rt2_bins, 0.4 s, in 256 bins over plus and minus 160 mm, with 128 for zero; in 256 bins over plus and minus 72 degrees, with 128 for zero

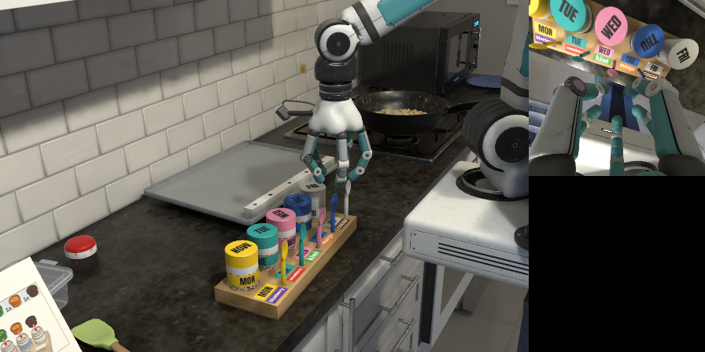R 317 175 192, 0 0 -100, -52 -86 0, 48, tips 0 -32 147, 30 -9 146, 19 26 146, -18 26 147, -31 -10 146. Base. Camera -153 1090 616, 53 -76 -38, -83 -56 -4

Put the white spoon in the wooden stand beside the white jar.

0 126 135 132 127 128 128 178 128 128 128 128 128 128 128 128 128 128 128 128 128 128 128 128 128 128
